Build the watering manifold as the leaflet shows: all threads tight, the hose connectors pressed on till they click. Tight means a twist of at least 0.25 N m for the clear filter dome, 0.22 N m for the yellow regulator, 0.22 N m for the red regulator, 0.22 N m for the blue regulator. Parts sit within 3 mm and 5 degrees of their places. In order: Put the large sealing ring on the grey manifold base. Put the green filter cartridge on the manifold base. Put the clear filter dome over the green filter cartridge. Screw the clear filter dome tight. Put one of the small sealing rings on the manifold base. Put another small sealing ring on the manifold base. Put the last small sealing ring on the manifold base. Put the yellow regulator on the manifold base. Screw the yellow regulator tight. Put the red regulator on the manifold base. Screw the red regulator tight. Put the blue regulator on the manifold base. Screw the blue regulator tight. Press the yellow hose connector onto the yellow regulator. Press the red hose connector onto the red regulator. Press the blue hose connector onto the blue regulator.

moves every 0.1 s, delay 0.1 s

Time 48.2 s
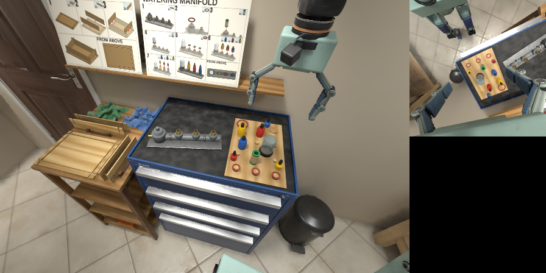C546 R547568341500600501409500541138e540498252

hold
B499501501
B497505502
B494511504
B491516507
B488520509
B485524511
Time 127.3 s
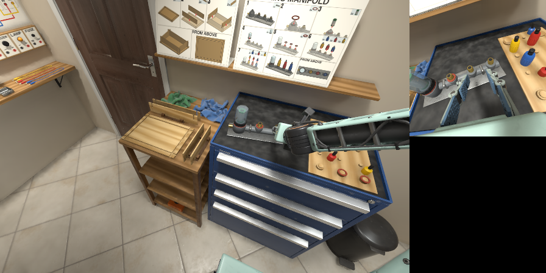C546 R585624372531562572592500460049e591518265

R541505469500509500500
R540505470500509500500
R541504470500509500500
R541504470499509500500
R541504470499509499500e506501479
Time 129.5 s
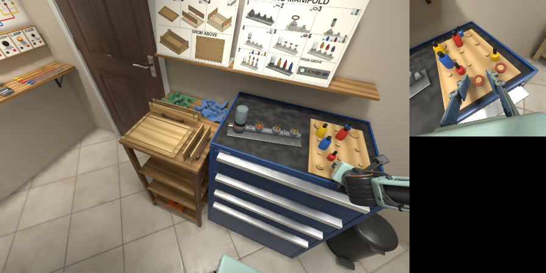C546 R629639338553562558574499433049e607528244

R501501500
hold
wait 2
R500500500500500500473
hold
hold
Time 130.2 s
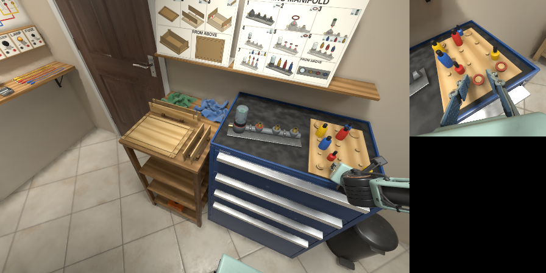C546 R630639338553562558574499432045e607528244

hold
hold
hold
R500497500
R500492500500499501500
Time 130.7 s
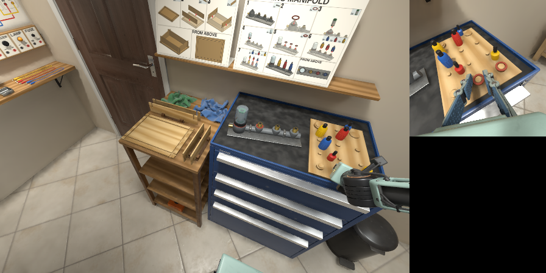C546 R630639338553562558574499433031e606528244

R498484502
R494476506501499500500
R485475515500497500500
R476480524500494500500
R469486532500493500500
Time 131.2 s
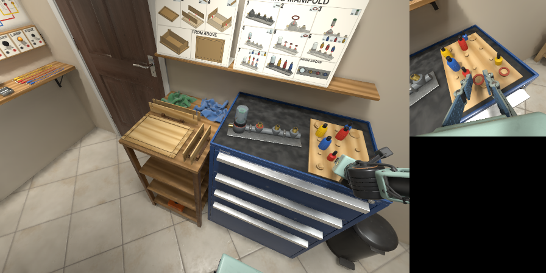C546 R625629343550562560577500436031e596518246

R467491535500493500500e494498522
R465493537500492500500e497501523
R465494536500492500500e497502523
R465495536500492500500e496503524
R465495536501492500500
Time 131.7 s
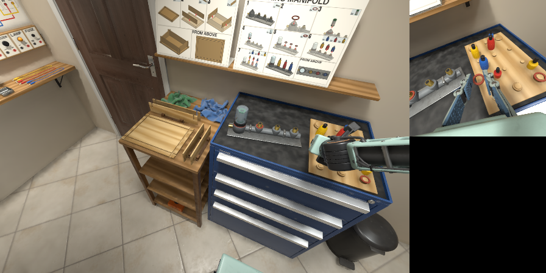C546 R607624363542562566585500447031e593518259

R465494536501492500500
R465494535500492500500
R467495534500492500500
R468497532500492501500
R474499526501494501500
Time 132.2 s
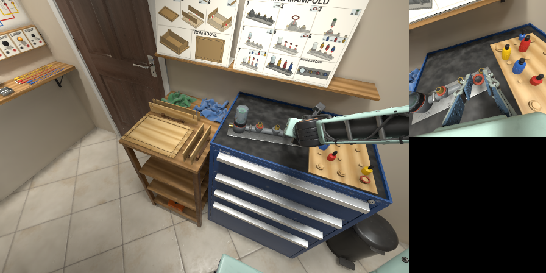C546 R588622383531562572592500460031e589520272

R480501520501496500500e502510516
R487505513500497500500
R494508507500498500500
R498506503
R499503500
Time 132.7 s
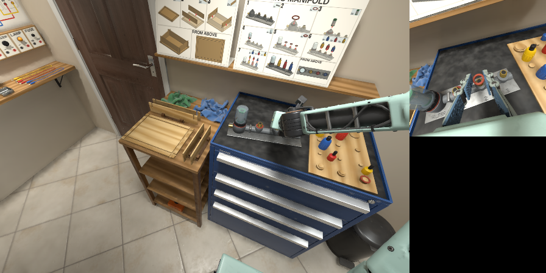C546 R580624391527562574594500466031e590525278

hold
hold
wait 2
R500501500
R500504501
R500506501
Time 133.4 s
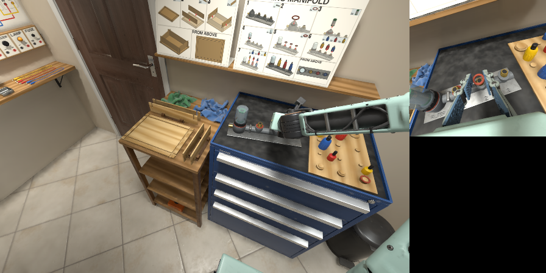C546 R580625391527562574594500466031e591525279

R501505501
R500505500
R500506500
R500506500
R500505500
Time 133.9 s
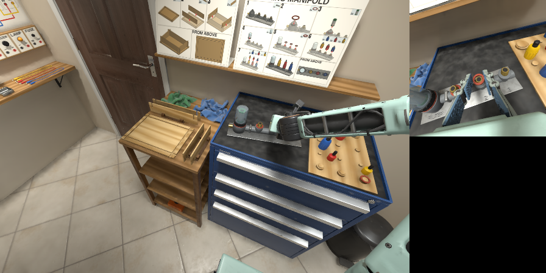C546 R580628391527562574594500466031e592528280

R500505500
R500506500
R500506500
hold
hold
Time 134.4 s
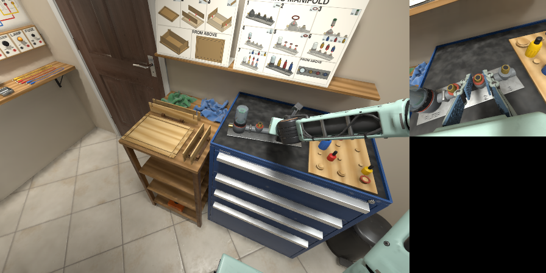C546 R580630391527561574594500466031e593530282

R500500500500500500500
hold
hold
hold
R500500500500500500515
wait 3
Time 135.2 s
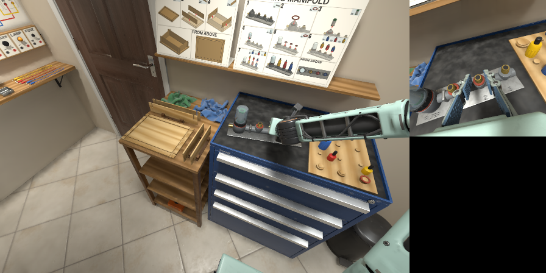C546 R580630391527561574594500466046e593529282

R500499499
R499496497499500501500
R500491491499501501500
R506485482499502500500
R515483474500504500503
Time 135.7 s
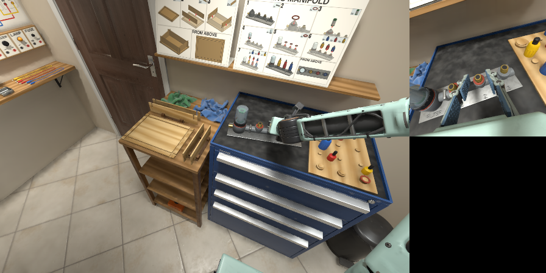C546 R580628388527562573594500465046e591524277

R527489469500506500500
R536497468500508500500e503489473
R540502468500509500500e507495475
R541504468500509500500e507496477
R540504469500509499500e506497478
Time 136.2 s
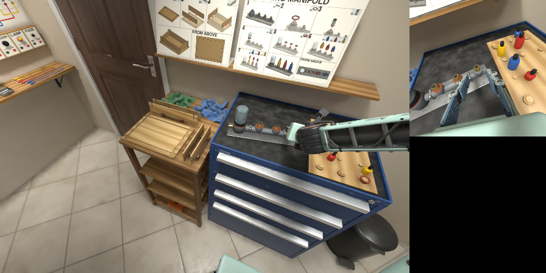C546 R597624371537562569588501453049e592518262

R540504468500509499500e505498478
R540505468500509500500e505498478
R541505468500509500500e505499479
R541504469500509500500e505500480
R541504468499509500500e505500480
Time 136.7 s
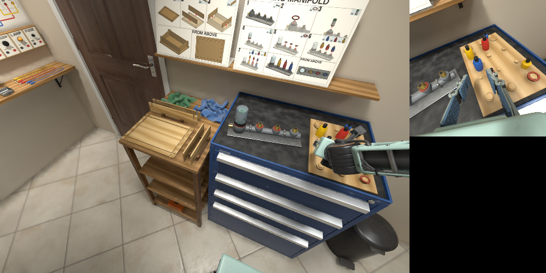C546 R619626353548562563579501439049e595518250

R540504468499509499500e505501481
R540505468500509499500
R537507471500508500500
R532509475500507500500
R524512481500506499500
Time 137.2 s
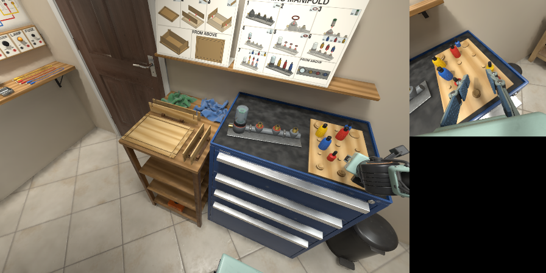C546 R640630336557562554569500427049e599520240

R516514487500504499500
R508515494500502500500
R503512498
hold
R499502500
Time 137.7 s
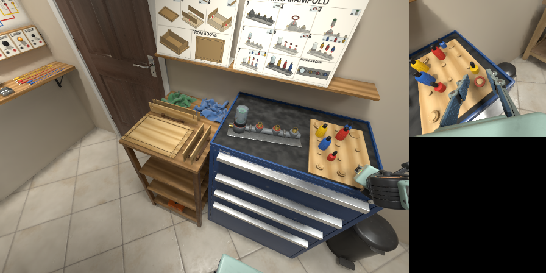C546 R646637331560562551565500424049e605526239

R499500500
hold
hold
R500503500
R500506500501501499500
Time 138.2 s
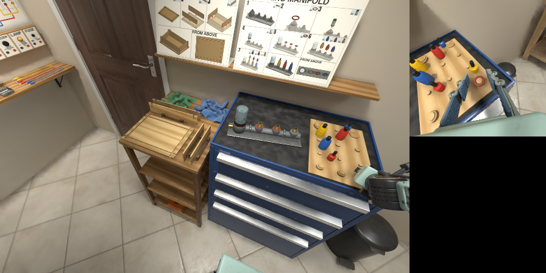C546 R646637331560562551565500424049e605526239

R500507500
R500506500
R500503500
hold
hold
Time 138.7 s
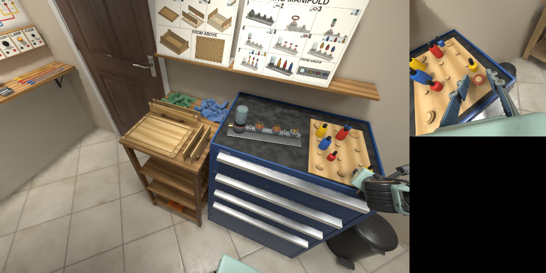C546 R646640331561561551564500424049e607529240

hold
hold
R500500500500500500473
hold
hold
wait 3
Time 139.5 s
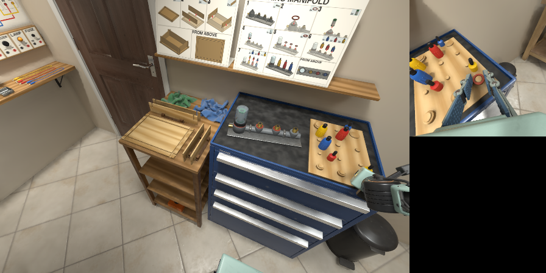C546 R646640331561561551564500424031e607529240

R500497500
R500492500500499501500
R498484502
R494476507500498500500
R486476516499497500500
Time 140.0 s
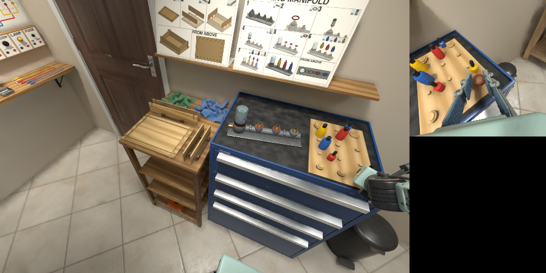C546 R646634332560561552565501424031e602523239

R476480527499495500500e483485513
R470486535500493500500e490493517
R468492537501492500500
R467494538500491500500
R466495538500492500500
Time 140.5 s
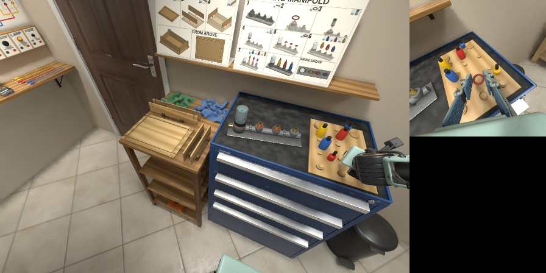C546 R631626348553561558574500433031e595518249

R467495537500492500500
R466495538501492500500
R466494538501492500500e498504522
R466494538500492500500e498505522
R468495536500492501500
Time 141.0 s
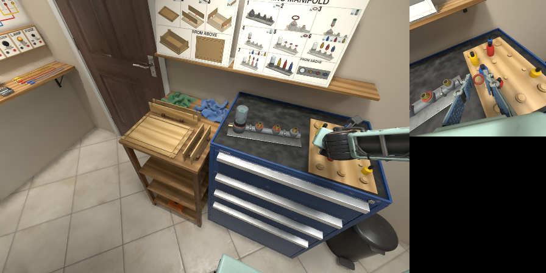C546 R613623369544561566583500444031e593519262

R470496534500492500500
R475499528500493500500
R481502522501495500500
R487505514501497500500
R493508507
